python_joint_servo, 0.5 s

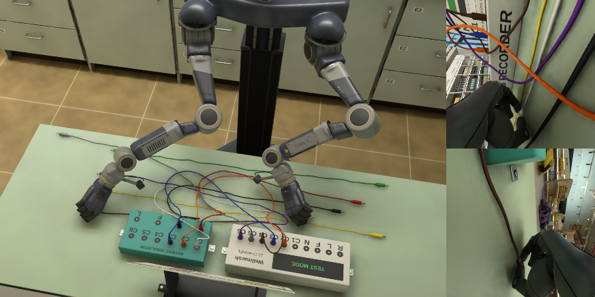R joints -14 59 85 62 -32 -25 -89, 640 -490 2, 11 -70 -71, 99 9 6, 0, tips 17 35 106, 18 58 108, 6 44 70, -10 40 62, -21 40 56. L joints 26 80 -123 91 27 -91 74, 524 243 2, 3 71 -71, -100 -2 -6, 0, tips 17 -35 106, 18 -58 108, 7 -43 71, -10 -40 62, -21 -39 57. Torso joints 582. Base. Camera 1362 103 1427, -60 -10 -80, -18 98 1
right.servo_j([-0.242, 1.033, 1.491, 1.085, -0.567, -0.437, -1.557])
right.gripper.move(0.000)
right.move_thumb(0.017, 0.035, 0.106)
right.move_index(0.018, 0.058, 0.108)
right.move_middle(0.006, 0.044, 0.070)
right.move_ring(-0.010, 0.040, 0.062)
right.move_little(-0.021, 0.040, 0.056)
left.servo_j([0.449, 1.391, -2.147, 1.582, 0.466, -1.589, 1.285])
left.gripper.move(0.000)
left.move_thumb(0.017, -0.035, 0.106)
left.move_index(0.018, -0.058, 0.108)
left.move_middle(0.007, -0.043, 0.071)
left.move_ring(-0.010, -0.040, 0.062)
left.move_little(-0.021, -0.039, 0.057)
torso.move(0.582)
base.move(0.000, 0.000, 0.000)

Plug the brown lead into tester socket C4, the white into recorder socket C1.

right.servo_j([-0.315, 1.126, 1.502, 1.217, -0.660, -0.533, -1.542])
right.move_thumb(0.019, 0.044, 0.102)
right.move_index(0.021, 0.049, 0.103)
right.move_middle(0.007, 0.044, 0.064)
right.move_ring(-0.010, 0.041, 0.058)
right.move_little(-0.021, 0.041, 0.053)
left.servo_j([0.591, 1.498, -2.162, 1.695, 0.479, -1.534, 1.253])
left.move_thumb(0.018, -0.044, 0.101)
left.move_index(0.020, -0.048, 0.102)
left.move_middle(0.007, -0.044, 0.065)
left.move_ring(-0.010, -0.041, 0.057)
left.move_little(-0.021, -0.040, 0.053)
torso.move(0.581)
